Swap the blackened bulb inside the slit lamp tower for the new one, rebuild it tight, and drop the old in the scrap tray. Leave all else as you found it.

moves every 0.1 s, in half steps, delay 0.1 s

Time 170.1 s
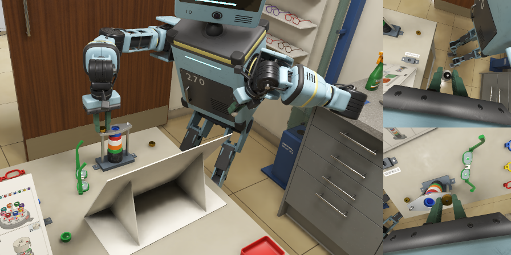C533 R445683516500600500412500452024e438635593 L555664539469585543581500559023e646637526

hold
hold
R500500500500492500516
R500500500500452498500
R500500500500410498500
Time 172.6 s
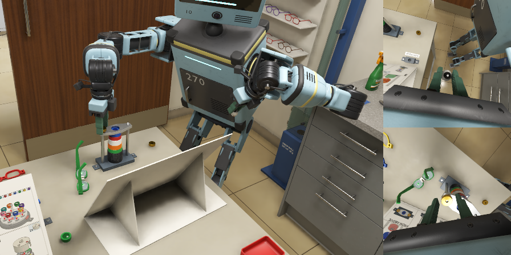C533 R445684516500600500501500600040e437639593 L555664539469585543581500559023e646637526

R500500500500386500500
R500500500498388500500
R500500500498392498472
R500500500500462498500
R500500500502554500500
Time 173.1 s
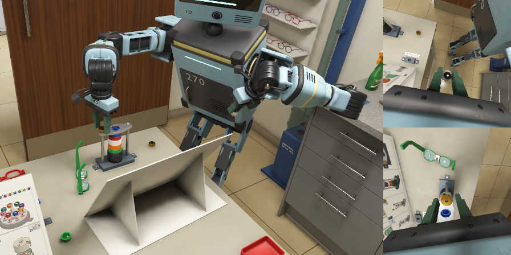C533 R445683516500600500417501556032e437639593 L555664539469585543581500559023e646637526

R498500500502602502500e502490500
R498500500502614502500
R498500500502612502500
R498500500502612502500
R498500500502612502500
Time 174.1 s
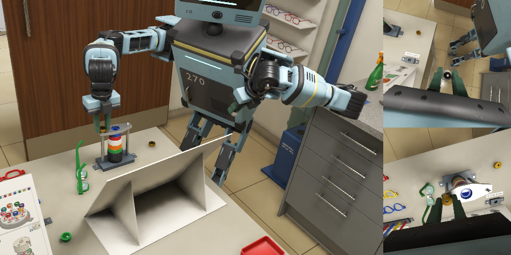C533 R445684516500600499586500550024e437638593 L555664539469585543581500559023e646637526

R500500502504612500500
R500500502502614500500
R500500502502614502500
R500500502502614502500
R500500502502612502500
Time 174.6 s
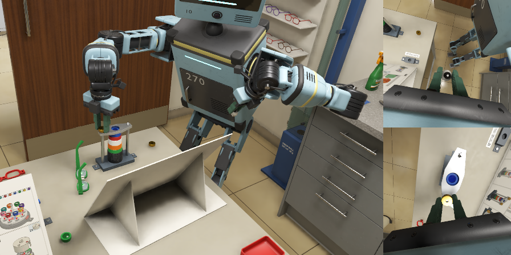C533 R445684516500600499586499449024e437637593 L555664539469585543581500559023e646637526

R500500502502614502500
R500500502504614502500
R500500502504612500500
R500500502504612500500
R500500502504614500500
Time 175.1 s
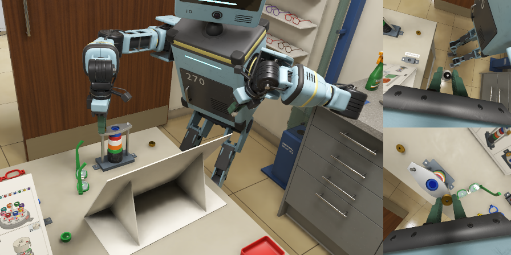C533 R445684516500600499497499400024e437637594 L555664539469585543581500559023e646637526

R500500500500460500500
hold
hold
hold
hold
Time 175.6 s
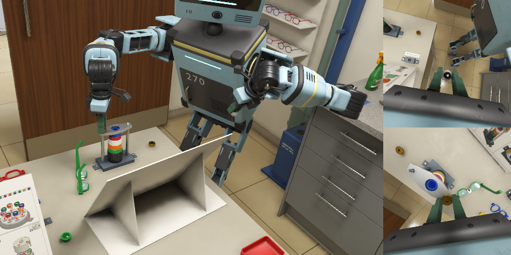C533 R445684516500600500504500400024e437637593 L555664539469585543581500559023e646637526

R502500500500530500500
R502500500500554500500
R500500500500540500500
hold
R500500500500506500500
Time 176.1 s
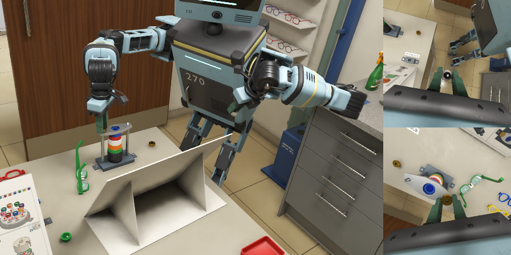C533 R445684516500600499479499402024e437637593 L555664539469585543581500559023e646637526

hold
hold
R500500500500502500516
hold
hold
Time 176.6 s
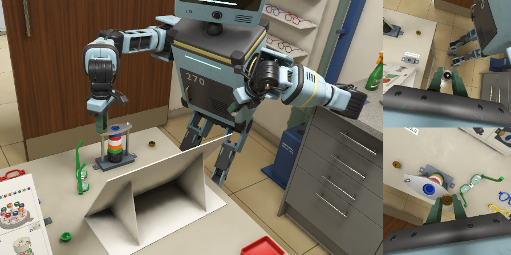C533 R445684516500600499478499402032e437637594 L555664539469585543581500559023e646637526

hold
R500496500500494500500
R500476500500454500500
R504456502498412500500
R518444516498392498500
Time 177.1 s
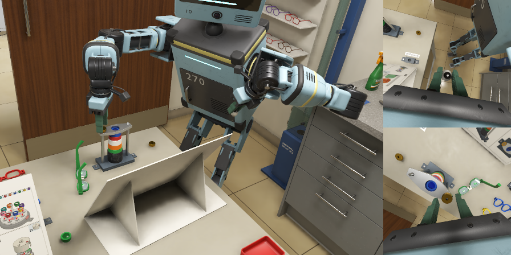C533 R445680516500600499502499400040e438636593 L555664539469585543581500559023e646637526

R537446534500386500500
R557468552500386500500
R572494566500392500500
R579510574500392500500
R585512577500388500500
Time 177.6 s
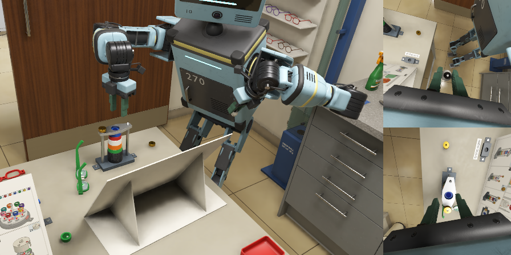C533 R459672529500600499588500452040e432632599 L555664539469585543581500559023e646637526

R588512579502386498500
R590514580502384498500e491508507
R579536570502384498500e494522501
R568564561502382498500e496540496
R546592541502384498500e496554496
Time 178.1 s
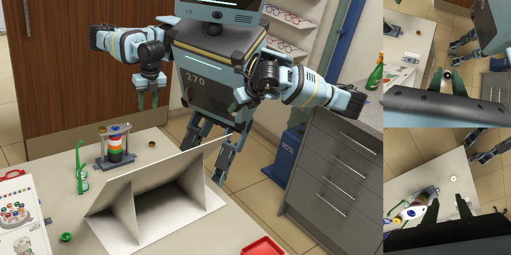C533 R482678549500600499583501556040e427635603 L555664539469585543581500559023e646637526

R522606518500386498500
R509606507500384498500
R504590502500384498500
R500566500500400498500
R500548500500424500500
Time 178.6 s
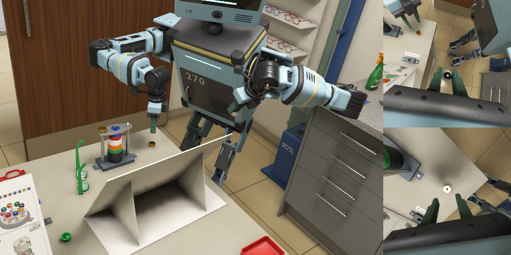C533 R487705553501600499482501598040e426653603 L555664539469585543581500559023e646637526

R500526500500454500500
R500510500500480500500
hold
hold
R500524500
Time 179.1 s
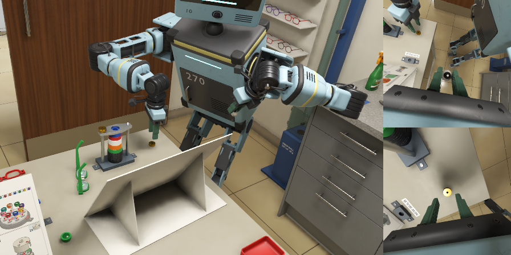C533 R487709553500600499461501592040e426655603 L555664539469585543581500559023e646637526

R500548500502500500500
R500552500
R500544498
R500526500
R500510500500500500472
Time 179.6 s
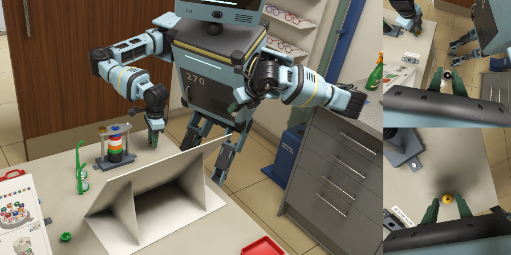C533 R487720553500600500461500592040e427661603 L555664539469585543581500559023e646637526

hold
R500502500
hold
R500498500500496500500
R500480500500478500500e496480498
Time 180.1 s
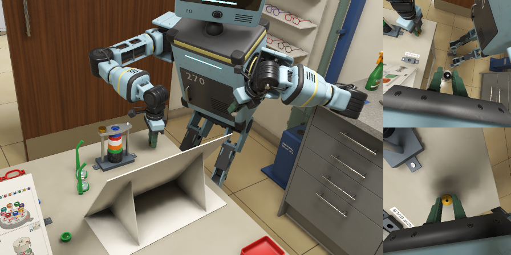C533 R487720553500600500460500592024e427661603 L555664539469585543581500559023e646637526

R500454500500460500500
R500428500500450498500
R500410500500448498500
R500396500500450500500
R500388498500450500500
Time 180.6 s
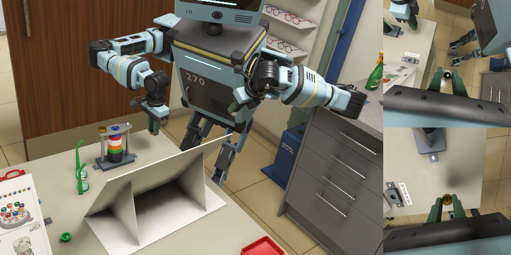C533 R487703553500600500428500569024e426652603 L555663539469585543581500559023e646637526

R498386496502450500500
R491388491502450500500
R475398473500448498500e508436503
R455418453500450498500e510434505
R438448435500450498500e512456499
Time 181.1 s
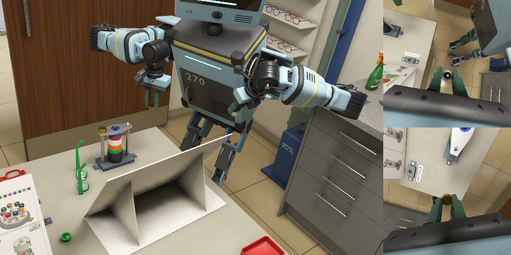C533 R483674549501600500404501528024e428636602 L555664539469585543581500559023e646637526

R429474424500448500500e515468495
R433494429498450500500e515490487
R444504440498450500500e514506485
R463518464498460500500
R484528482500470502500
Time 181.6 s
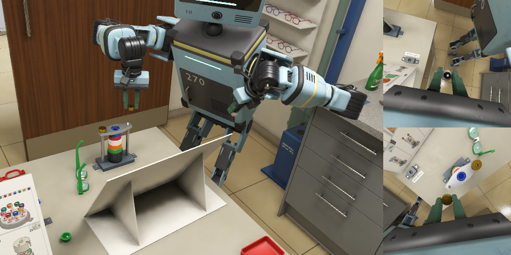C533 R466669532501600501402501482024e432629600 L555664539469585543581500559023e646637526

R495522493500484502500
R498510498500494500500
hold
hold
hold
R502518500
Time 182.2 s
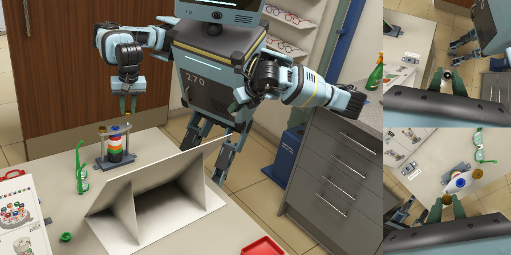C533 R465673530500600501404500472024e432632599 L555664539469585543581500559023e646637526

R502534502498500500500
R500536502
R500528500
R502524500
R500520500
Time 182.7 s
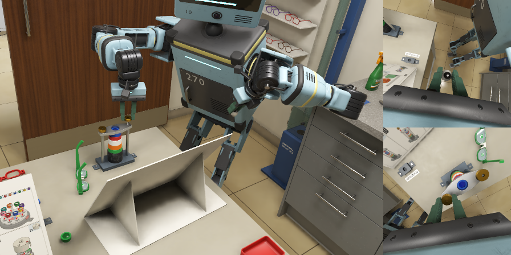C533 R465680530500600500404500472024e430635600 L555664539469585543581500559023e646637526

hold
R500504500
hold
hold
R500502500502548500500
R500502500502594502500
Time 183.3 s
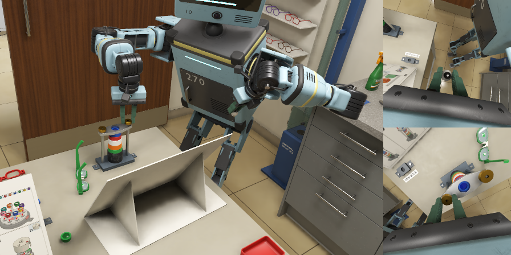C533 R465682530500600500404500472024e430637600 L555664539469585543581500559023e646637526

R500502500500610502500
R500502500500614502500e500488504
R500502500500614502500
R500502500502614502500
R500502500502614502500
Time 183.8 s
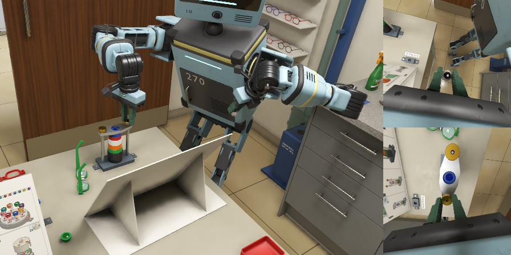C533 R465682530500600499431501572024e430634600 L555664539469585543581500559023e646637526

R500502500502616502500
R500502500502618502500
R498502500502620502500
R498502500502618502500e504486498
R500502500502620502500
